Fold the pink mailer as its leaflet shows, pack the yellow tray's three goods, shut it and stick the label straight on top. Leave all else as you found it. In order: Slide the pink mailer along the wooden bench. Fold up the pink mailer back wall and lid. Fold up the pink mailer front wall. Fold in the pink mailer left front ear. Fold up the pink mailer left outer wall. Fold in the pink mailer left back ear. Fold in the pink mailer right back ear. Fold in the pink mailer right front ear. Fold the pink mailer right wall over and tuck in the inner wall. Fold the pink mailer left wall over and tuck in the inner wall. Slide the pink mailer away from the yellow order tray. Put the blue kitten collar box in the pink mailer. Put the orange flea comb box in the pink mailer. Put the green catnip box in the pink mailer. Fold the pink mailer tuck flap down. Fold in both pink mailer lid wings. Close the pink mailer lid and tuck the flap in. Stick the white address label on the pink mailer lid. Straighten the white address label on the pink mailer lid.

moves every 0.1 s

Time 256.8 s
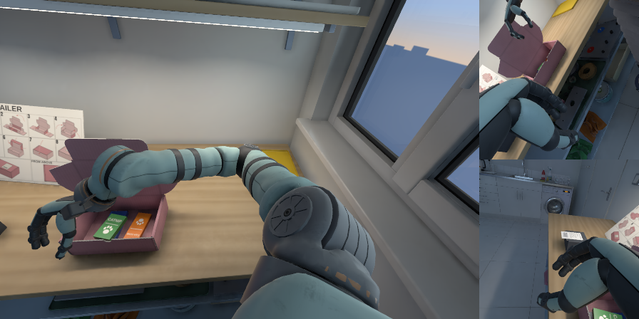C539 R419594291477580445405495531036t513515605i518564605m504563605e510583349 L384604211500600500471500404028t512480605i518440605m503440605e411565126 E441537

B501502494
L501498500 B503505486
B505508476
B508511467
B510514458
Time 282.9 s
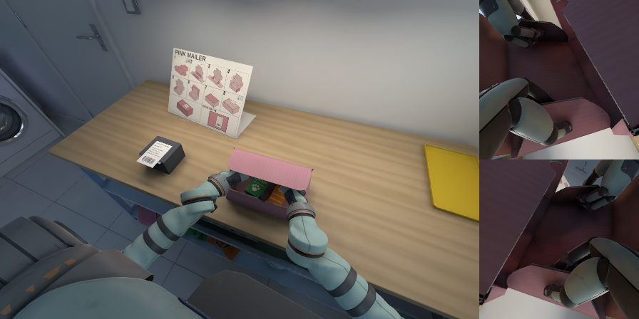C550 R537620330560528575429477566000t511527604i521538603m504539603e576620228 L495620347508529595403524501000t512467603i516456604m504455603e415622258 E527546

Rt506515495i496492495m500499500
R500501500500499500500 L500502499501501501500
R501508496504495496500 L497509497506505501500t504488496i501508497m500501500
R502515491508491492500 L494516495511509500500
R503519490509490490500 L492520495513511501500
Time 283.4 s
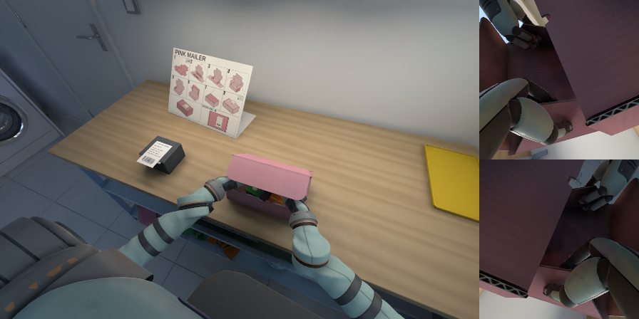C550 R538624328555517582421478557000t512528604i515538603m504539604e580620225 L494624346517518597403522513000t513467603i518456604m504455604e411620257 E527546

R503519491508490489500t504511497i501493497 L492520495513510502500t504490497i499507498
R503510494503493492500t501504499i501498499m500499500 L495511498508507503500t503493498i499505498
R503500498498496496500t500499500i500501500m500501500 L498501500502505504500t502496499i499503499m500501500
R503496499497497498500t500499500 L498497501499503505500t501498499i500501499m500501500
R503494499497497498500t500501500 L498496501499503505500t500499500i501500500m500500499
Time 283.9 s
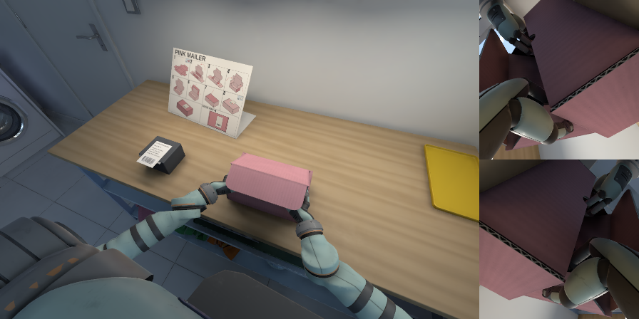C550 R539627326547510588413485548002t512525604i515539603m504540604e587617222 L491627345527511596404514525000t513468604i518456604m503455604e403615261 E527546

R502494499496497497500t500501500m500501500 L499495501500503504500t500500499i501499500m500499500
R502495499496497497500t500499499i499503500m500503500 L499495501499503504500
R503494499497497498500t501493500i499512502m500510501 L498495501499503505500i500499500m500499500
R502493496497498498500t501497500i500508502m500509501 L497493498500502504500t500501500i500497500m500498500
R497491481497499499500t501493500i501512502m500513501 L490491484499501502500t500509501i500490501m500490501
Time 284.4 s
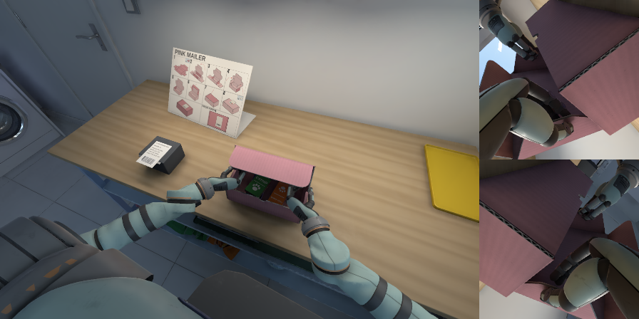C550 R540625325543514589411492544014t512521604i514547604m504548604e593613224 L490625345530514594405508529003t512469603i519454604m503454604e397609268 E527546

R494489466497499500500t501497500i501507501m500507501 L481489471498501502500t500506501i500495501m500495501
R503486468494499502500t501492500i502512501m500510501e519490486 L475488478495502504500t501511501i500491501m500491501
R515485477489498503500t500499500i502505500m500503500 L474489494490503506500t500504500i499497500m500497500
R523485485485498504500t500495500i502509500m500507500 L474490506487503507500t500507500i499491500m500492500
R525484490484499505500t499500500i501504500m500503500 L475490512486504508500t500501500i499497500m500498500
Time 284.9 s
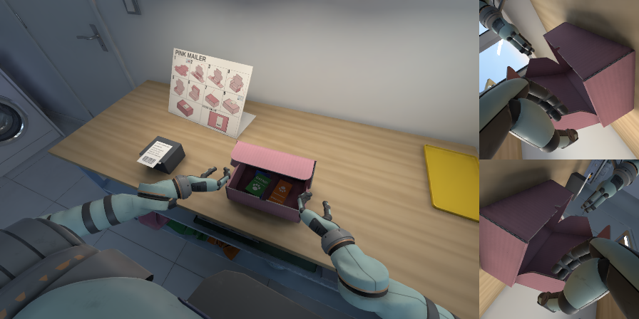C550 R544619312540530587410496543030t513516604i517558605m504558605e606605220 L478621339532530590406504533023t513479604i518444605m503444605e382590271 E527546

R521481493485500506500t500495500i501508500m500508500 L478491515486504508500t500506500i500493500m500493500
R516478494485502507500t500499500i501503500m500504500 L482492517485503508500t500503500i500497500m500497500
R510475496486504507500t500495500i500507500m500507500 L488493519485502508500t500508500i500492500m500492500
R505474499488505508500t500499500i500502500m500503500 L493493523486502507500t500502500i500498500m500498500
R502479501491505507500t500495500i500507500m500507500 L496495522488501506500t500507500i500493500m500493500
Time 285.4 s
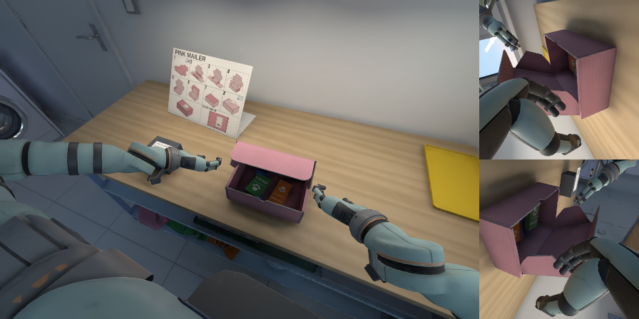C550 R551607309537559572412496548043t513511604i518567605m504567605e616590226 L469618350531560574407501538038t513486604i518436605m503436605e380555293 E527546

R500484502493505505500 L498496519491500505500t500506500i500494500m500494500
R498485502494504505500 L500497516493500504500
R498485501495504505500t500499500i500500501m499500500 L500497514493500503500
R498484501494505505500t500496500i500503500m500503500 L503497515491500503500
R498481501493505506500 L506498519490500505500
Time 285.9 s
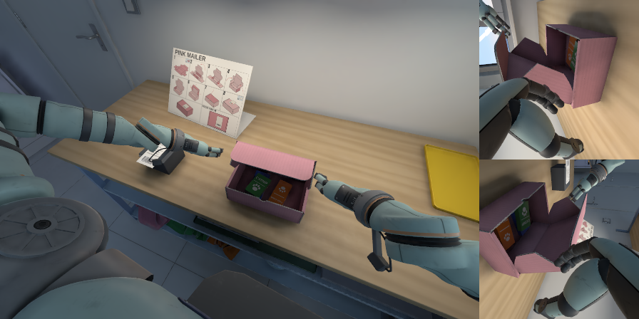C550 R550600310537571561418495556053t513507604i518572606m503572605e615585234 L469618360526573563407501537049t512492604i518430605m503430605e390540306 E527546

R498480503493506507500t500499500i500501500m500501500 L507499521489500506500e526487524
R497478504491507508500t500496500i500504500m500504500 L511500524487500506500e531489526
R495476505490508509500 L515502526485500507500
R491477507490510509500m500503500 L520501526485500507500
R487481508490511509500 L524502524485500507500
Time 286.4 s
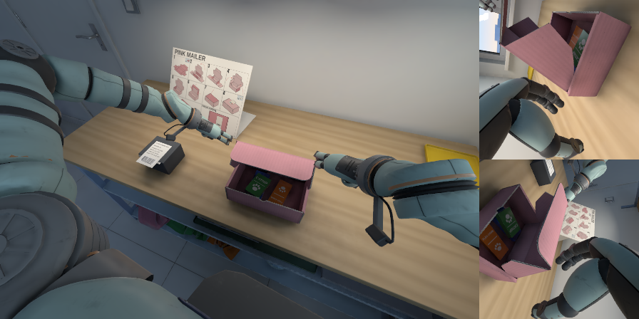C550 R546589312533585540429494570062t513502604i518576605m504576605e613575247 L476620373517590541407501538050t512492604i518430605m503430605e409534321 E527546

R482485509491511509500 L528504520485500507500
R479489510492511508500 L531505516485500507500
R476493512492512508500 L534505510487500506500
R474495513492513509500 L537506503488500506500
R473496513493513509500 L540507496489501505500
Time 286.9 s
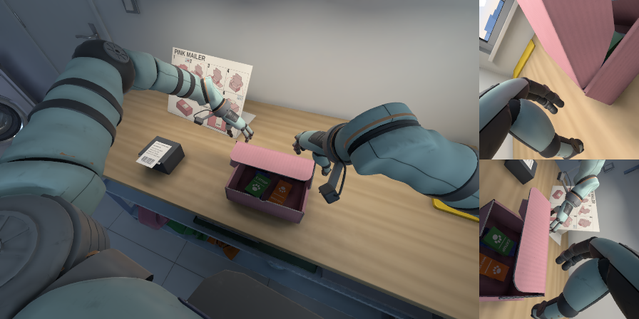C550 R533585319525595518448497585062t513502604i518577605m504576605e601566262 L494624379506599515408500538050t512492604i518430605m503430605e437538332 E527546

R473496513493513508500 L543508490490501504500
R473496513493513508500 L544509486491501504500
R473496513493513509500 L544509484492501504500
R473496513493512509500 L530505488495501503500
R473497512493512508500 L511500494
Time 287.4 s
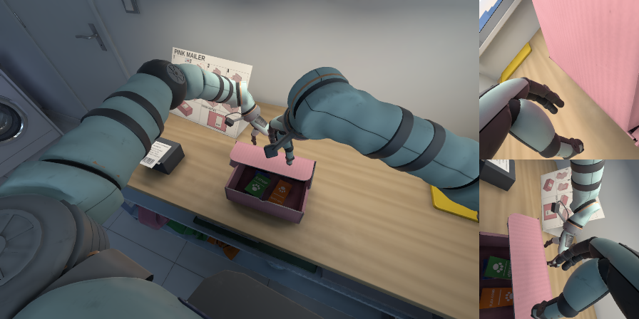C550 R517584326512599499471505595062t513502604i518577605m504576605e585559274 L514629373499600500409499541050t512492604i518430605m503430605e458547333 E527546

R472497512493513508500 L501498497500500500500
R473496513493513508500e471497511
R482497508496508506500e481500506
Re494501502
hold
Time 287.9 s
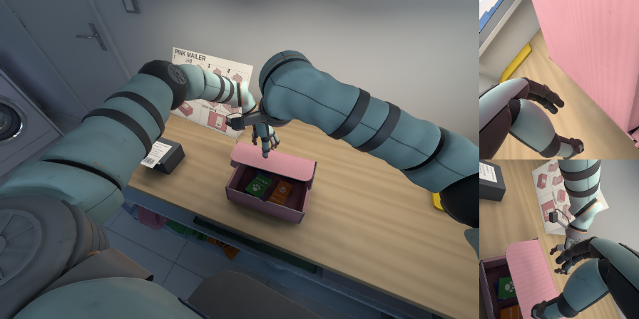C550 R508584330502599489484511598062t513502604i518577605m504576605e575557278 L514629373500600500409500540050t512492604i518430605m503430605e460547333 E527546

hold
R501498499500500500500
hold
L498499499
L498499499
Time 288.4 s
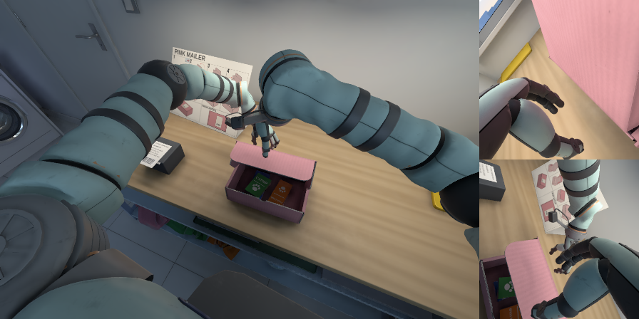C550 R508583331502599489484511598062t513502604i518577605m504576605e574557279 L514629373500600500409500540050t512492604i518430605m503430605e459547333 E527546

hold
hold
hold
hold
R501509504501500500500 L500504490
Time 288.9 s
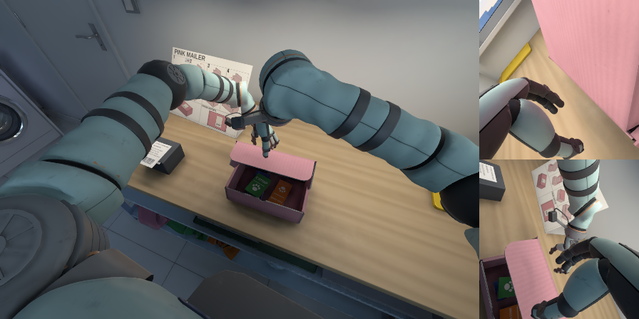C550 R508584331502599489484511598062t513502604i518577605m504576605e574557279 L514629372500600500409500540050t512492604i518430605m503430605e459547333 E527546

R502520509 L500510483
R502523510501499500500 L500511483
R502522510502499500500 L501510484
R502520504503500501500 L500508487
R500517497505500501500 L498505491
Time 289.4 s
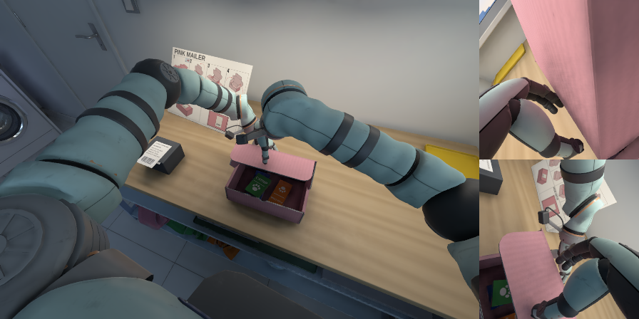C550 R508596336501600491484509598062t513502604i518577605m504577605e574565277 L514635365500600500408500540050t512492604i518430605m503430605e456547333 E527546

R499513492510500501500 L499502494
R498511489515500502500
R498511487517499503500
R498512488517499503500
R498513490517498502500t500501500
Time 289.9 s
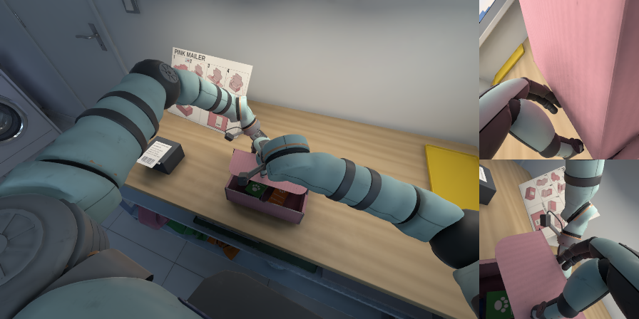C550 R507603332497598518483482597063t513501604i518577605m504577605e580577271 L513636364500600500408500540049t512492604i517430605m503430605e455547334 E527546

R499513491517497502500 Li501499500
R499514493516497503500t500502501
R500515495513498503500
R501516498509498502500
R502517503505499500500
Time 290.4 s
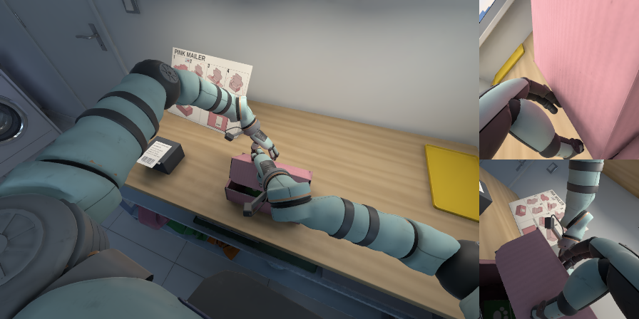C550 R506611330491590542480457588063t513501605i518577605m504577605e584588263 L513636365500600500408500540050t512492604i518430605m503430605e455547334 E527546

R503515507500500500500t500503500
R503514507496501500500
R502514501500500500500t500501500i500499500m500499500
R500515495505499501500t500505501i500495501m500497500 Li501499500
R499516491507498501500e503511489
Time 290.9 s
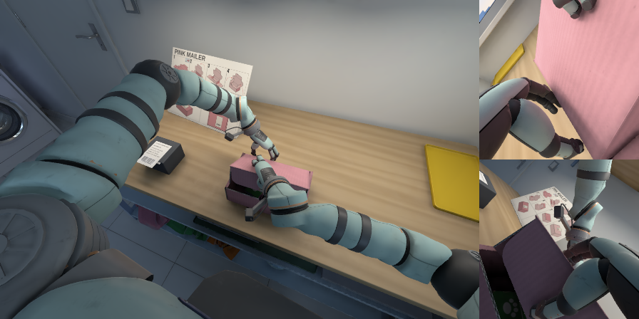C550 R507621332491589544480455587062t514501605i518577605m504575605e584592261 L513636365500600500408500540050t512492604i518429605m503430605e456547334 E527546

R498515491506498501500t498506500i500494500e502509491
R497508493497500500500
R497500495488503498500
R497497495484504497500m500498500 Li500499500
R497497495483503496500m500499500
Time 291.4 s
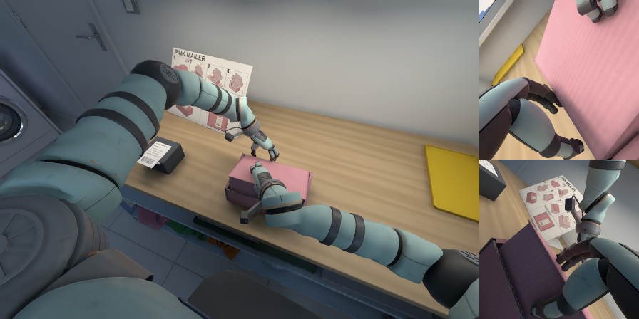C550 R506624329493594534482465592060t514503605i518576605m503575605e581593261 L513636364500600500408500540050t512492604i518429605m503430605e456547334 E527546

R496500493484502497500
R496503492485502498500i500494501m500496500
R497508492489501498500t500502500i500498501m500501500
R498511493493500499500t501500500i500500501e496499503 Li500501500
R499513495495500499500t500499500i500501500e497499502
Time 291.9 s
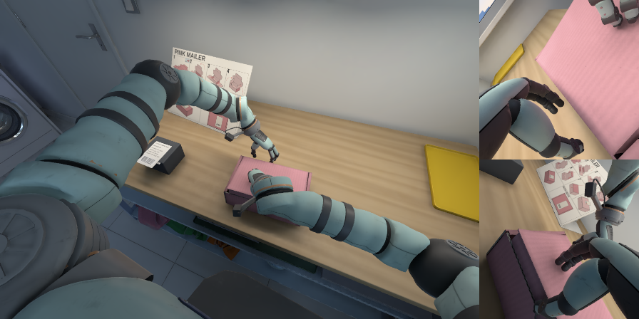C550 R504627325498599511483489598056t512507605i517575606m503575605e577591265 L513636364500600500409500540050t512492604i518429605m503430605e456547334 E527546

R499512497495500499500t500495500i500502499m500502500
R499507498m500502500
R500499498499500500500 L499496500
R501481495m501501500 L498483505
R503464491 L497469509
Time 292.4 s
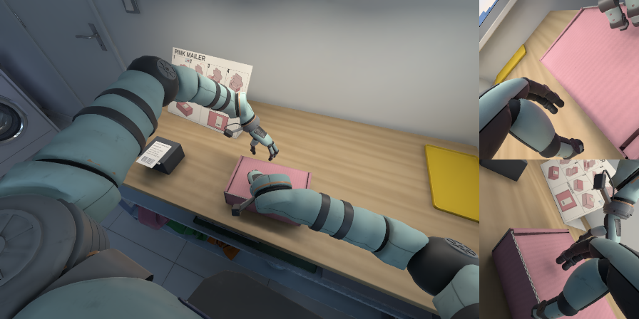C550 R504626323499600507483493598062t512502605i517577605m503577605e576591265 L513632366500600500409500540050t512492604i518430605m503430605e455545333 E527546

R516463491 L493463508
R530470492m500499500 L488464505
R538476493 L483466502e478484499
R543479494 L479467500e474483497
R544479495 L476467499
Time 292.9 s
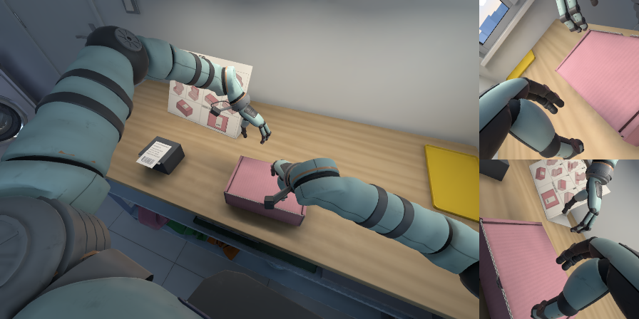C550 R522612320499600507483493598062t512502605i517577605m504577605e590585262 L504613369500600501408500540050t512492604i518430605m503430605e445534332 E527546

R540480495 L478469498
R525488496 L487481498
R509495498
hold
hold
